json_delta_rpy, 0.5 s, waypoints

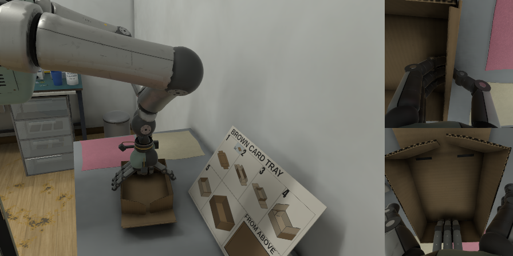R 397 -53 55, 1 0 -100, -98 18 -1, 126, tips 0 -102 125, 23 101 129, 0 103 128, -23 102 129. L 432 75 17, 1 0 -100, 20 98 0, 3, tips 0 9 140, 23 -12 143, 0 -12 143, -23 -11 144. Base. Camera 202 -793 670, 39 80 -45, 91 -41 8

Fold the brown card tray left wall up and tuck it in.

{"right": {"position": {"x": 14.0, "y": -6.8, "z": 41.0}, "rotation": {"roll": 0.0, "pitch": 0.1, "yaw": 0.0}, "thumb": {"thumb_x": 0.0, "thumb_y": -0.5, "thumb_z": -0.2}, "index": {"index_x": 0.0, "index_y": 1.9, "index_z": -1.1}, "middle": {"middle_x": 0.0, "middle_y": 0.4, "middle_z": -0.5}, "ring": {"ring_x": 0.0, "ring_y": 0.3, "ring_z": -0.9}}, "left": {"position": {"x": -1.9, "y": -2.9, "z": -11.3}, "rotation": {"roll": 0.1, "pitch": 0.3, "yaw": 0.0}, "grip": 0.00, "thumb": {"thumb_x": 0.0, "thumb_y": -18.9, "thumb_z": -9.5}, "index": {"index_x": 0.0, "index_y": 7.0, "index_z": -3.0}, "middle": {"middle_x": 0.0, "middle_y": 9.7, "middle_z": -3.3}, "ring": {"ring_x": 0.0, "ring_y": 10.0, "ring_z": -3.4}}, "base": {"forward": 0.0, "left": -0.1, "turn_left": 0.0}}
